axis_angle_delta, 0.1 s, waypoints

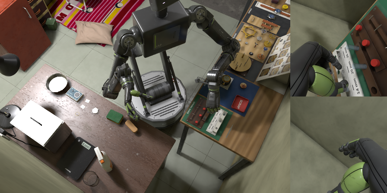R 491 -301 1249, 84 54 -7, 54 -84 6, 96, tips 15 -12 123, 21 106 124, 4 106 125, -13 107 122, -28 104 102. L 516 132 871, 32 29 -90, -69 72 -1, 13, tips 15 -27 124, 15 -67 126, 7 -43 72, -10 -41 65, -22 -40 59. Base. Camera 951 -455 2338, -42 15 -90, 40 92 -3

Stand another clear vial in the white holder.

right position: 0.0 0.0 0.0
left position: -1.5 -2.0 -0.2; rotation: -0.10 0.99 0.00 0.5; gripper: 1.2; thumb: 0.0 0.0 0.0; index: 0.0 0.1 0.0; middle: 0.0 0.0 0.1; ring: 0.0 0.0 0.1; little: 0.1 0.1 0.1
base: 0.0 0.0 0.0
